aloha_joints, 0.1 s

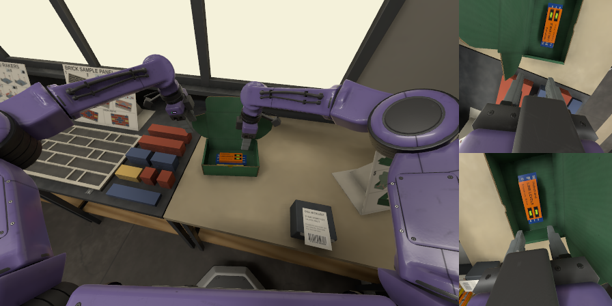R joints 120 9 48 72 -25 -76 -24, 588 -46 952, 6 8 -100, 100 -1 6, 48. L joints 118 36 65 80 -36 -87 -29, 604 162 1023, 13 -21 -97, -99 1 -14, 47. Torso joints 712. Base. Head 2 50. Camera 127 2 1424, 65 2 -76, 3 -100 0
[2.060, 0.620, 1.128, 1.393, -0.635, -1.512, -0.501, 0.50, 2.096, 0.156, 0.841, 1.259, -0.444, -1.330, -0.424, 0.51, 0.712, 0.000, 0.000, 0.000, 0.030, 0.868]

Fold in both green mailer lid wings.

[1.960, 0.457, 1.199, 1.017, -0.564, -1.580, -0.657, 0.50, 2.185, 0.346, 0.842, 1.379, -0.460, -1.321, -0.506, 0.51, 0.712, 0.000, 0.000, 0.000, 0.029, 0.867]
